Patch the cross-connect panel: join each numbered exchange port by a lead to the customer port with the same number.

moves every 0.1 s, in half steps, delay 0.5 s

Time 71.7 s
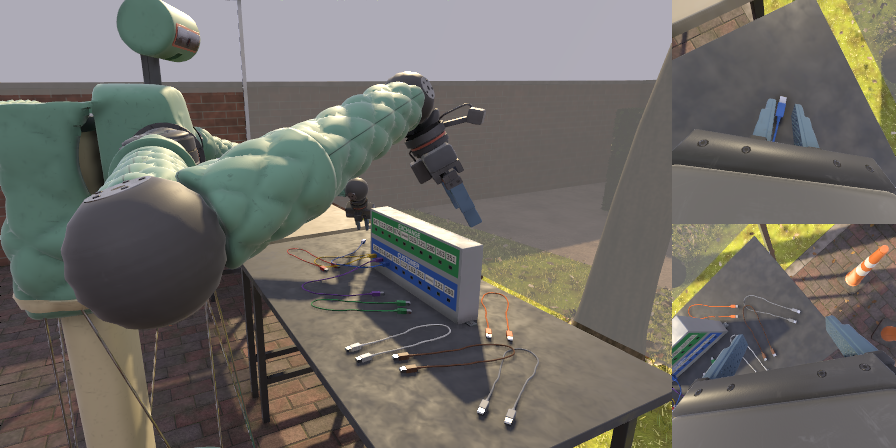C516 R556548434550587497494500400110e461527332 L526634690514586550596500472024e402560705

hold
L498496499
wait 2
L498498499
hold
L498502499
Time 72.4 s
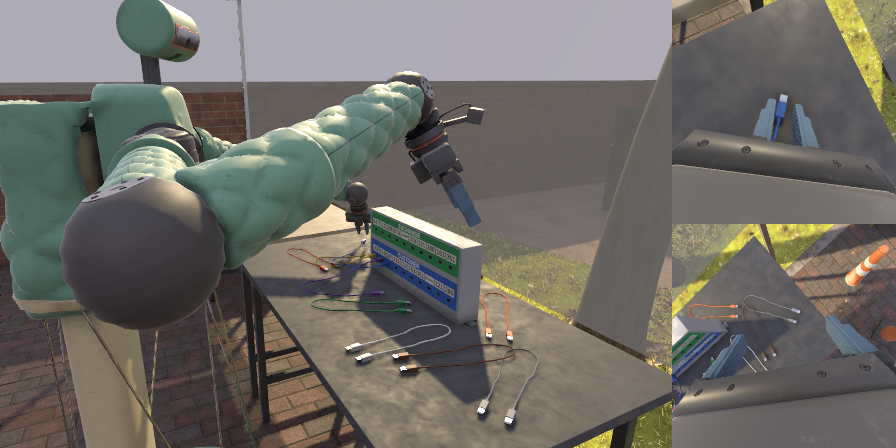C516 R556548434550587497494500400110e461527332 L526635689514586550596500472024e402560705

L497518501
L499536504500502500500
L499542504
L497538501
L496522499
L498506499
hold
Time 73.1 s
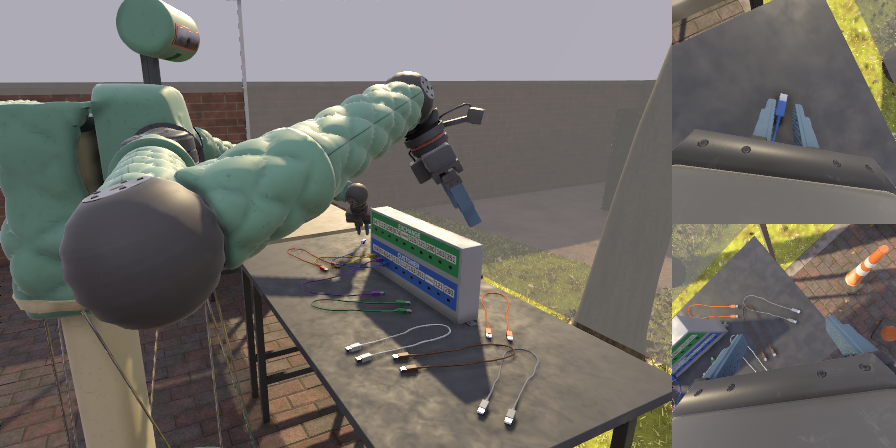C516 R556548434550587497494500400110e461527332 L526637689514586550596500472024e402561705

hold
L498496499498500499476
hold
hold
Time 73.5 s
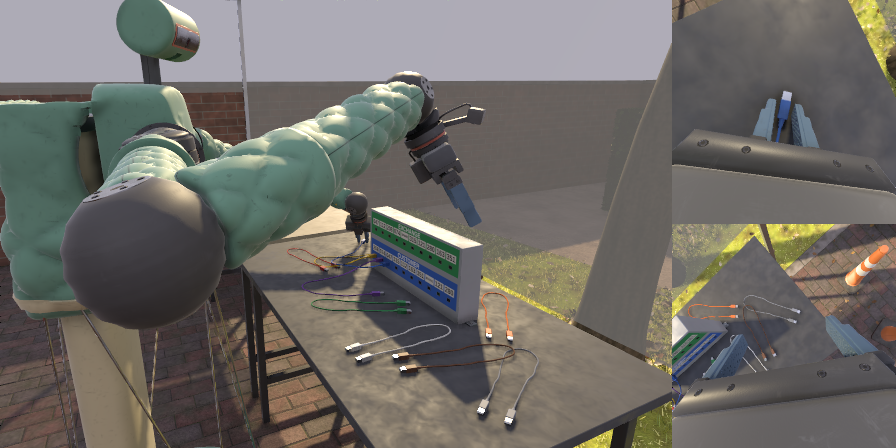C516 R556548434550587497494500400110e461527332 L526645690515586549596500471024e403564704

hold
hold
hold
L499472491500504500500
